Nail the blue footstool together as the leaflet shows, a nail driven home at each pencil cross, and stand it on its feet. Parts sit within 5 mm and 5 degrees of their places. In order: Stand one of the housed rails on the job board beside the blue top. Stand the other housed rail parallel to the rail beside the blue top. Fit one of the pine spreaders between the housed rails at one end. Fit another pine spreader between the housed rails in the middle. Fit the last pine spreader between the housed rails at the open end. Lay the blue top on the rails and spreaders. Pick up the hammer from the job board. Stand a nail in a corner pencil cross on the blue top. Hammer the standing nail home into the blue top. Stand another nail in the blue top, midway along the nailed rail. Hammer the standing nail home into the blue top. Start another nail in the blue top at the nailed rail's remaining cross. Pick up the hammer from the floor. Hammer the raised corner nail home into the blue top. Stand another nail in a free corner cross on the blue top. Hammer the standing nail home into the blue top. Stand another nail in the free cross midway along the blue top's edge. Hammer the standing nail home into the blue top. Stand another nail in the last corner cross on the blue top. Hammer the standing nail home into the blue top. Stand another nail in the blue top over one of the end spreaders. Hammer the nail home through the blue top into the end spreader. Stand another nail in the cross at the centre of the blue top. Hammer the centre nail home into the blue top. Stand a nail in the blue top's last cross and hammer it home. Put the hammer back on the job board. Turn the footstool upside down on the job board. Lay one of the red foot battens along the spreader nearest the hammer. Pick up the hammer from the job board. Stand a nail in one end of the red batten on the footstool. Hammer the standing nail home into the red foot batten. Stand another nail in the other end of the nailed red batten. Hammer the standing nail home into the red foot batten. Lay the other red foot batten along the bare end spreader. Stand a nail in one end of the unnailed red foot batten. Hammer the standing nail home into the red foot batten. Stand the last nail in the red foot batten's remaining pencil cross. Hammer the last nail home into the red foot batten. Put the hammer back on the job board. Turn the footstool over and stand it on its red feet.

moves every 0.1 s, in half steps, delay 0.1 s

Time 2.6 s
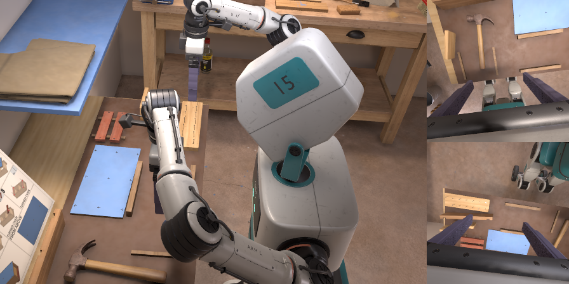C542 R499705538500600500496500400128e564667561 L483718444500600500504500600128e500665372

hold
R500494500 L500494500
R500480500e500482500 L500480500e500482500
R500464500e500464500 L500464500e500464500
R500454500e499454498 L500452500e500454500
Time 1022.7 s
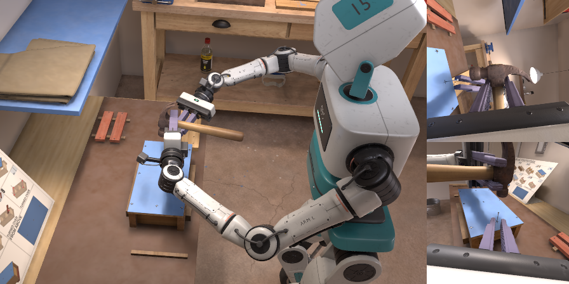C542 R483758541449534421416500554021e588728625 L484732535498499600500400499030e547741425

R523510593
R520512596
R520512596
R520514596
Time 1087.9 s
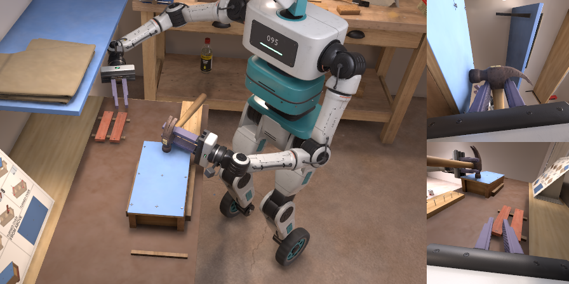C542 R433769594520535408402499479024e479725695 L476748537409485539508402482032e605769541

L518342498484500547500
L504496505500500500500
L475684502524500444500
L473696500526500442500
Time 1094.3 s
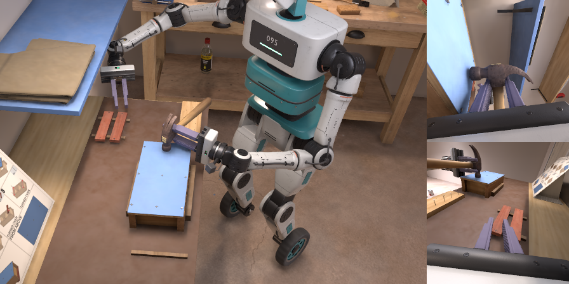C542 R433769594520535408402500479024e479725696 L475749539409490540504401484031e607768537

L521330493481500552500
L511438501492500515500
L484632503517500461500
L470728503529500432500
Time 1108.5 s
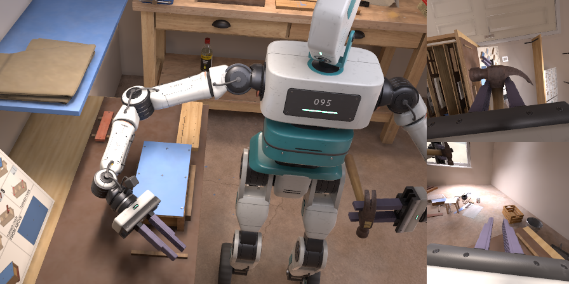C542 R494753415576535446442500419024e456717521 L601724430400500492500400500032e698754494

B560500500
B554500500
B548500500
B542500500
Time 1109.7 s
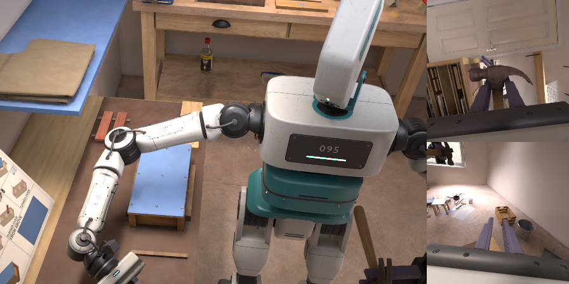C542 R488753374576535445441500419024e452717485 L596724389400500493500400500032e694754455

B500500471
R499500503 L498498501 B501500464
B501500457
R498500501 B500500449
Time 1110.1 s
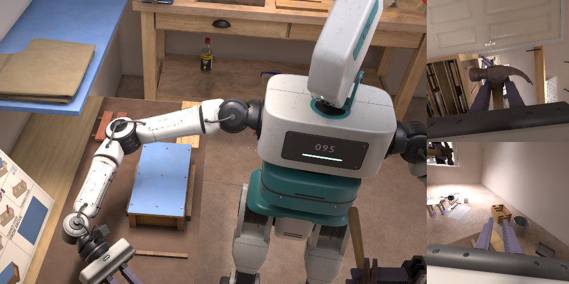C542 R477753384570535438434500425024e452717500 L585724388400500502500400500032e688754444

L498496501500502500500 B500500443
L499496503 B500500438
R501500502 B500500433
R501500502 B500500428
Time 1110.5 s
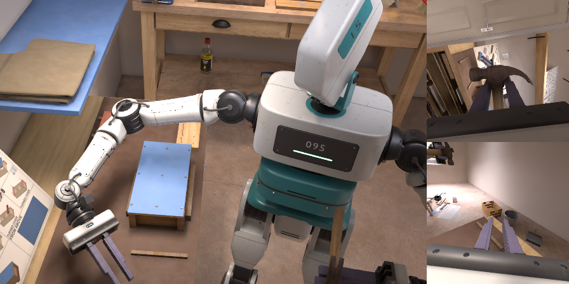C542 R458753406558535426421500438024e454717525 L565724391402500521500400500032e676754425

B500500424
B500500421
B500500419
R501500502 B500500418
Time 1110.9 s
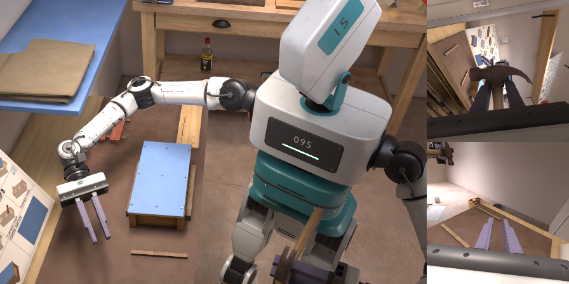C542 R440753439539535415409500458024e464717556 L541724399410500543500400500032e656754407

B500500418
B500500418
L500498500 B500500419
B500500421
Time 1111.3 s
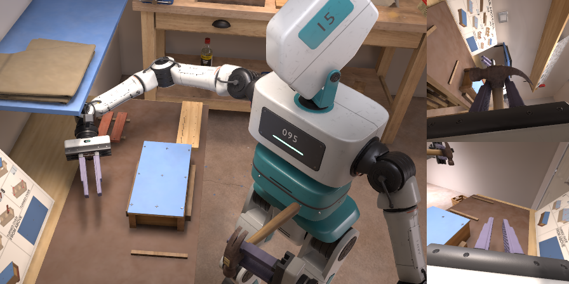C542 R430753478517535408402500482024e482717585 L517724414424500564500400500032e630754393

B500500424
B500500427
B500500432
B500500437
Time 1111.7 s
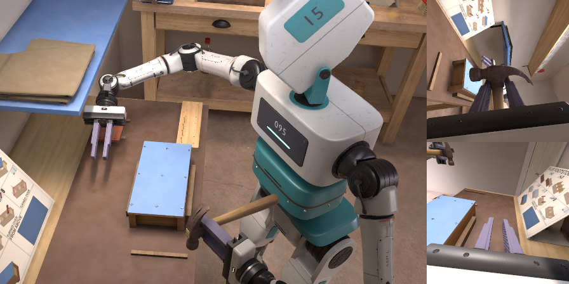C542 R429753515495535406400500505024e504717607 L500724433440500580500400500032e606754386

R499500498 B500500443
B500500449
B500500456
B500500463
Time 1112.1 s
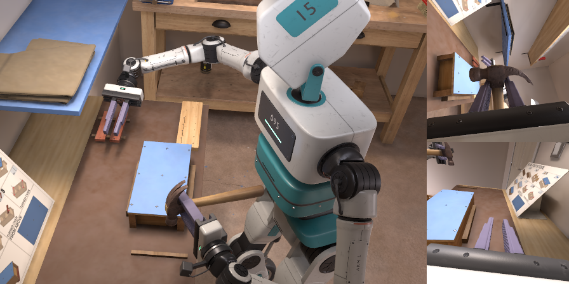C542 R434753541480535408402500522024e522717619 L490724448454500589500400500032e588754385

L501498497 B500500471
R501498497 B500500479
B500500487
R499500498 L502498499500498500500 B501500494
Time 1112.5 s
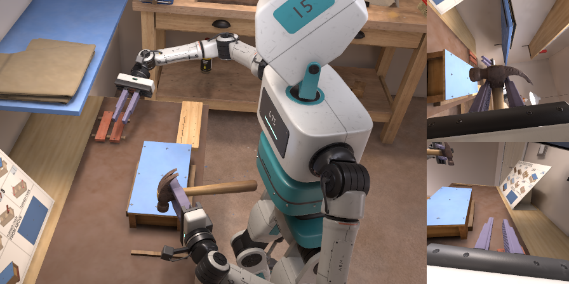C542 R438753553472535410404500529024e531717623 L486724456462500592500400500032e580754385

B510500499
B524500500
L495500497 B534500500
B535500500
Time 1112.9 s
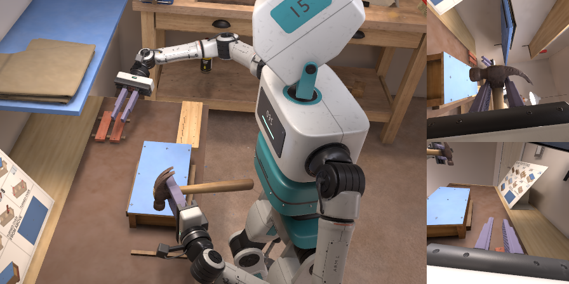C542 R432752552472535411405500530024e522717621 L480724455461500592500400500032e572754383

B525500500
hold
hold
R504496501
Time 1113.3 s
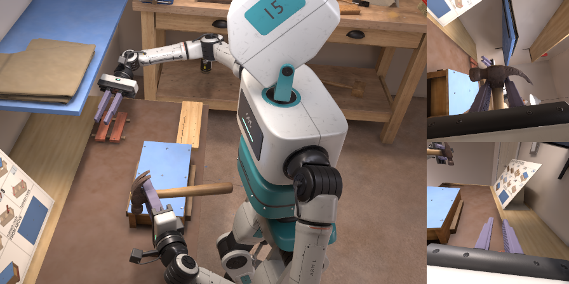C542 R423753550472535410405500530024e516717620 L471725453462500592500400500032e566754382

hold
hold
hold
hold
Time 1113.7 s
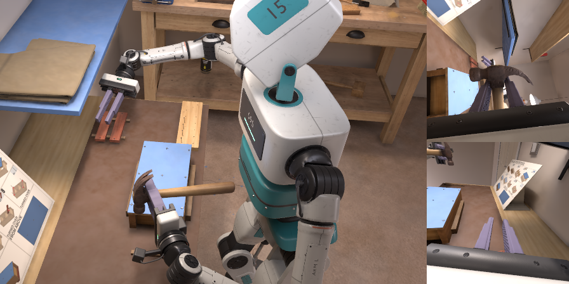C542 R423753550472535411405500530024e516717620 L471724453461500592500400500032e566754382

hold
L491508499491502499500
L482516495482502497500
L470522493474504498500
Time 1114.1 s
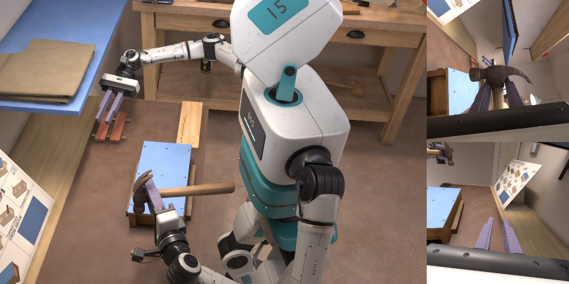C542 R423753550472535411405500530024e516717620 L470726453462504593499400504032e563752380

L466526492468506498500
L462528491465506496500
L461528489465504496500
L462528487465504496500
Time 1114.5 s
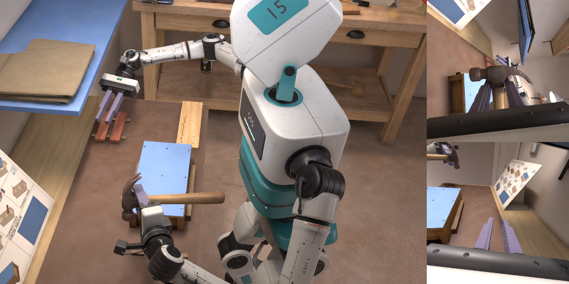C542 R423753550472535411405500530024e516717620 L462732452467527590497404528032e550744377

L462528485465504496500
L464528484466506498500
L465528484464506499500
L467528481463504497500
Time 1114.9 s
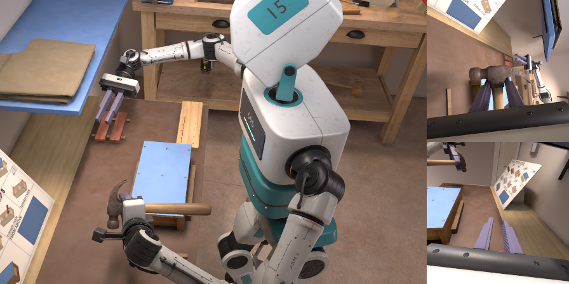C542 R423753550472535411405500530024e516717620 L454739448472551582497415552032e538736377

L469526481465504496500
L471526480465506496500
L470526478463506497500
L468526479463504497500
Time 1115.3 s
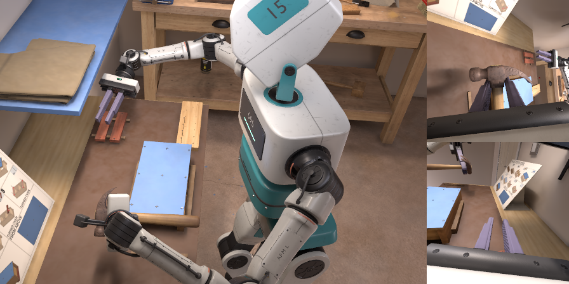C542 R423753550472535411405500530024e516717620 L447746444477572566497432573032e527728381

L468526479465504496500
L470526478466506498500
L471526476466506498500
L471528476465506496500
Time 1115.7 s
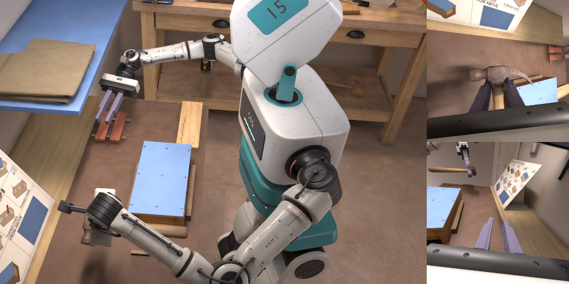C542 R423753550472535411405500530024e516717620 L440752439482587545499454589030e518721387

L471528476463506497500
L470526478463506497500
L472526477466506498500
L474536479470506499500
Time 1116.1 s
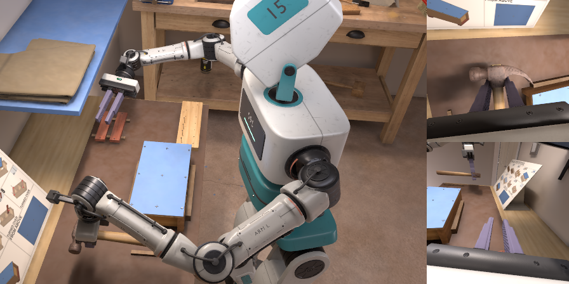C542 R423753550472535411405500530024e516717620 L434759434487597521503479598030e510715395

L480550483477504499500
L489570491485502499500
L497586497
L502580499
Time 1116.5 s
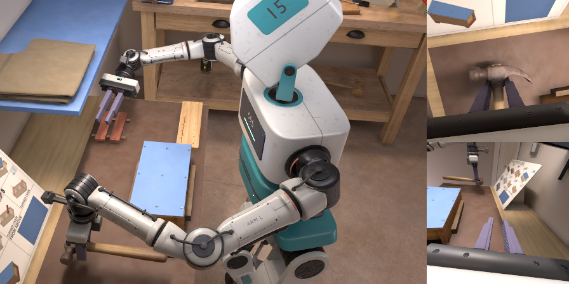C542 R423753550472535411405500530024e516717620 L430773431489599506505494600030e508718401

L502560499e508522499
L501530502
hold
hold
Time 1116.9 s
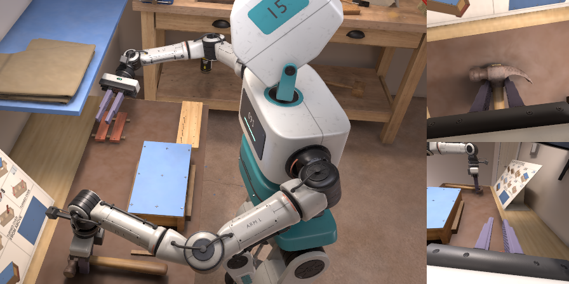C542 R424752551472535410405500530024e516717620 L430783431488599506505495600030e508721401

hold
L500500500502502499500
L498492501503502497500
L498494501
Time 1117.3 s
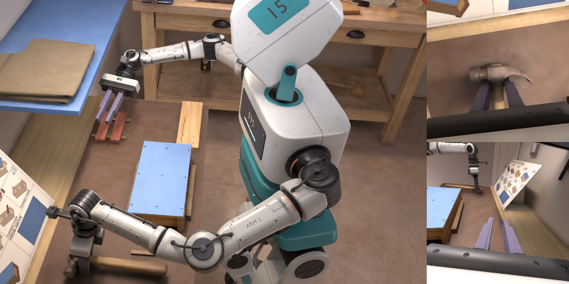C542 R423753550472535411405500530024e516717620 L430782431490599506506494600030e508720402

L498498501500502500523
hold
hold
hold
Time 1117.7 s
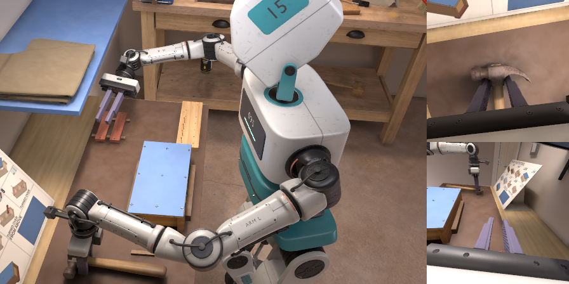C542 R423753550472535410405500530024e516717620 L430782431490599506507494600054e508720402

hold
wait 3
L500502500
L500504500
hold
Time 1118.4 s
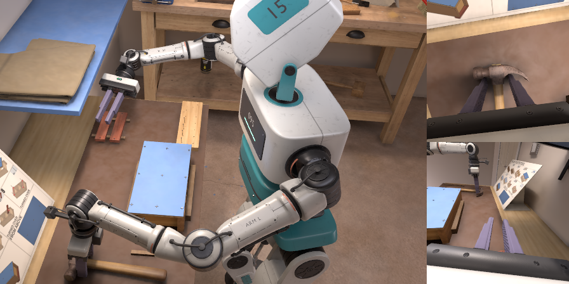C542 R423753550472535411405500530024e516717620 L430782431490599506507494600053e508720402

hold
L500484500
L502462499
L500442500
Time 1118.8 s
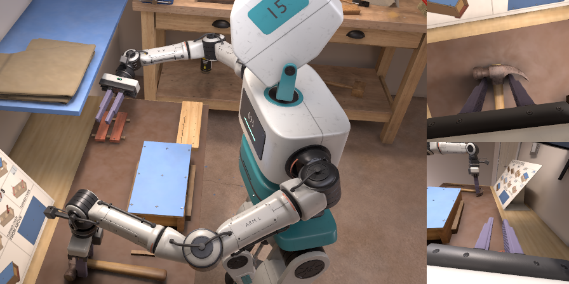C542 R423753550472535411405500530024e516717620 L430780431490599506507494600053e507719401

L500434500
L501440502
L500454500
L500474500
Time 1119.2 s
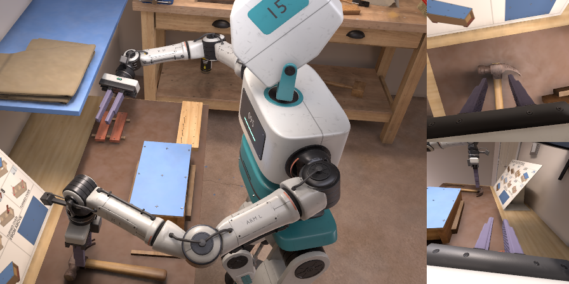C542 R423753550472535410405500530024e516717620 L430767431489599506507494600053e506714401

hold
hold
hold
B500500495
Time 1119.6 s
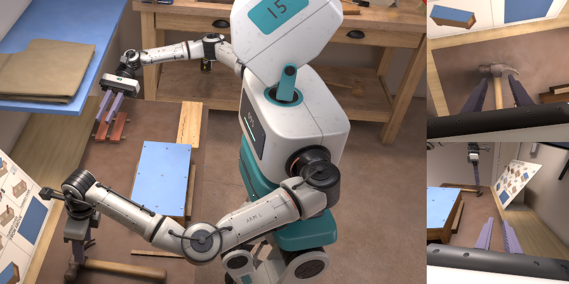C542 R423753550472535410405500530024e516717620 L430765431490599507507494600053e506713401

B500500482
R501500502 L499500503 B500500464
R501500504 B500500449
R501500504 B500500441
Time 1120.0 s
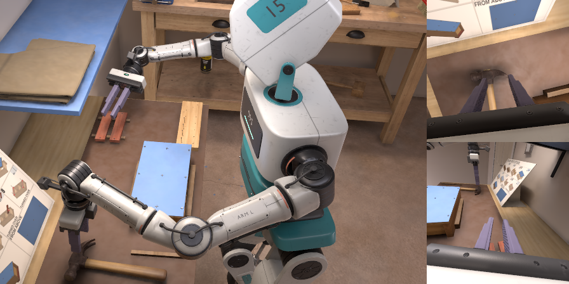C542 R429753565463535414408500539024e528717625 L424765446490599508517494598053e497713408

R501500502 L501500502 B500500440
B500500446
B500500459
R499500498 L499500498 B500500478
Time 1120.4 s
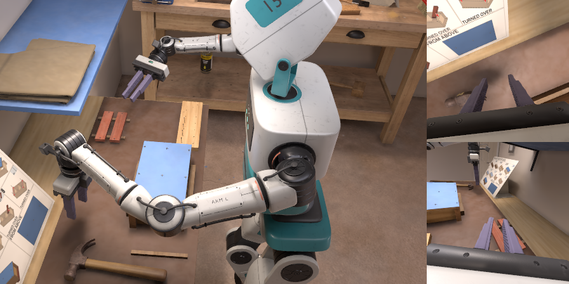C542 R443753588450535421415500553024e550717630 L418765471492599509532494595053e484713422

R499500496 L499500496
R498500494 L500500494
hold
hold
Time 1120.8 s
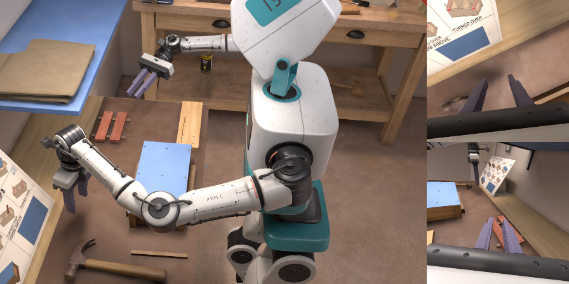C542 R443753588449535421416500554024e551717630 L418765471492599509533494594053e483713422

hold
hold
hold
R518506484500494500500 L500472500
R539514465500488500500 L500444500
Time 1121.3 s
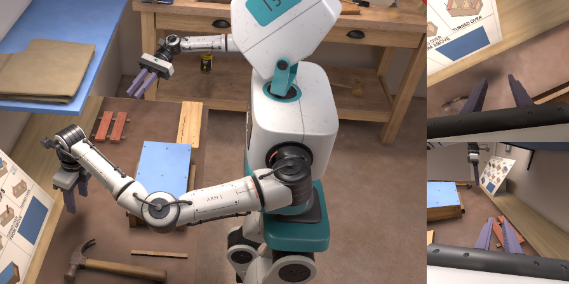C542 R444753588450535421416500554024e552717631 L418765471492599509533494594053e483712422

R560520450500484500500 L504420499501502502500
R570522438502480499500 L510416499503504503500
R577524432502478499500 L522434495510510505500
R581526430502476499509 L537464492516518510500
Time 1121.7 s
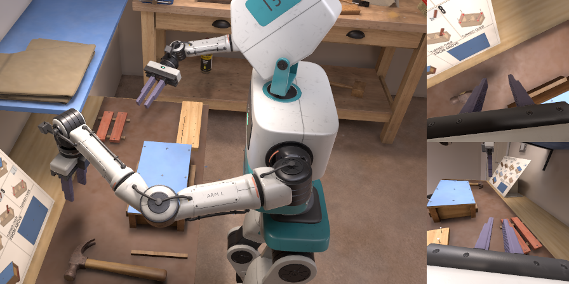C542 R457757576460536415409499542024e557713632 L420748472490599511536493593053e483707419

R581526430500476500500 L549486489519524513500
R581526430500476500520 L555496489521526514500
R581526432501476497500 L560500489521526514500
R581526432501476497500 L560498489522528516500e554536418
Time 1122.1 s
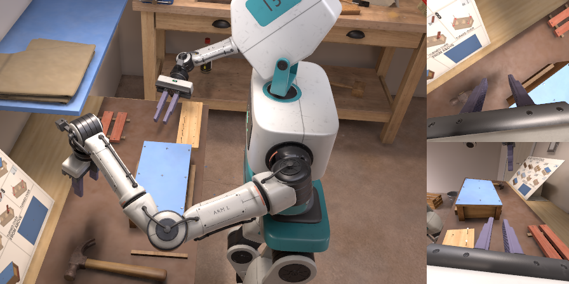C542 R475763561475536410403499526036e560711633 L430745469483595528552485584053e491715401

R579526433502476499500 L560498489524528516500e559530421
R576526436500478500500 L560498489523528514500
R563520447500482500500 L560498489523528514500
R547514462502486499500 L562496489521528514500
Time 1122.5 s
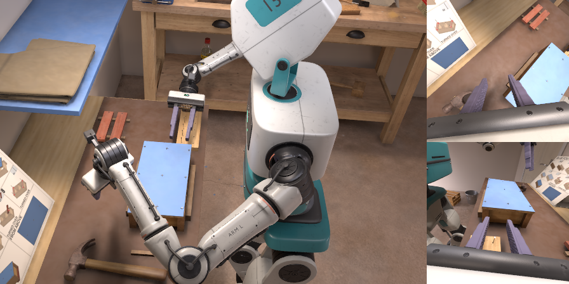C542 R491769546491537408400500510044e561712633 L443744467479586547570480568053e505722385

R527508479 L562496489522528516500
L562496489524526516497
L562496489523526514500
L562496489521528514496
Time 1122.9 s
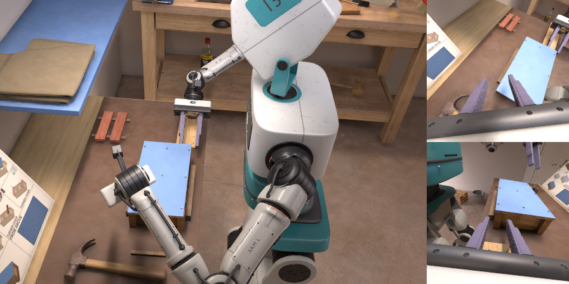C542 R496770543495538408400500505044e561712633 L457743464480574564585480549053e522724373

L562496489522528516500
L563496488524528516500
L563494486523528514500
L563494486521528514496
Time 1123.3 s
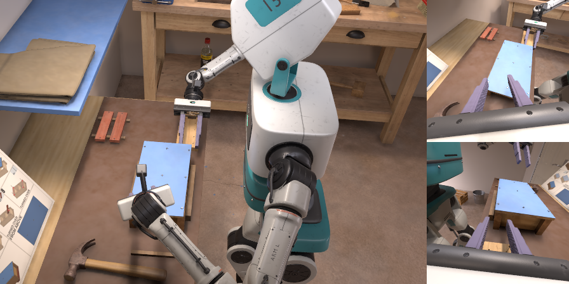C542 R496770543495538408400500505044e561712633 L471742462487560579595484527049e539720364

L561496487519526515500
L557496488519524515500
L557500488519524515500
L557508488519524513500
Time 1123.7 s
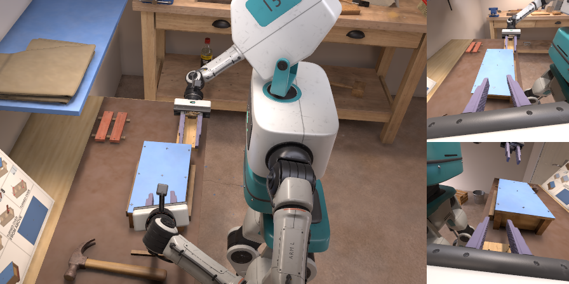C542 R496770543495538408400500505044e561712633 L483740459496546588599493508045e551713360

L545534490516520510500e532544509
L527566493510512505500e523546512
L515592495505506503500e513546515
L506604498e505550517
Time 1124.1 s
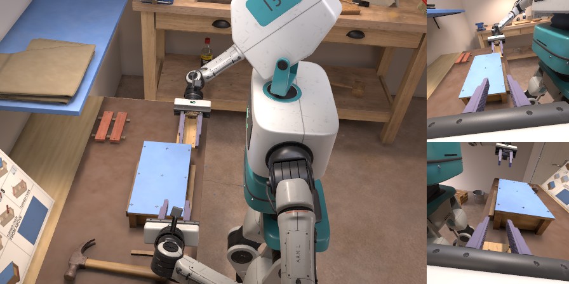C542 R496770543495538408400500505044e561712633 L491750457504537593600500495045e557723363

L502596499
L500576500
L500548500
hold
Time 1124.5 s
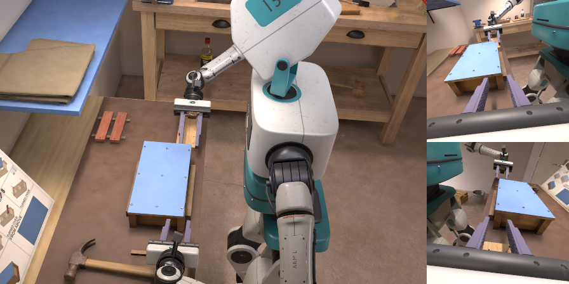C542 R496770543495538408400500505044e561712633 L492769457505536593600500495045e557733367

hold
hold
hold
hold
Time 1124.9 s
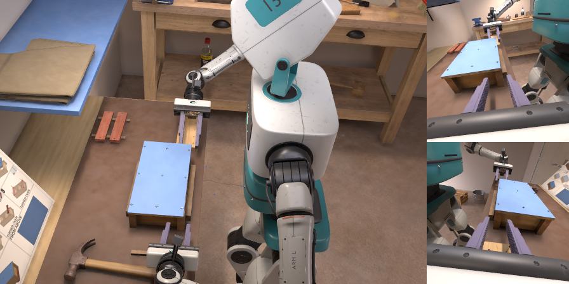C542 R496770543495538408400500505044e561712633 L492770457505537593600500495045e557732367

hold
L498500501
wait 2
R500506485497498499500 L503504516500500500497
R497512471497496499500 L508510531498498501496
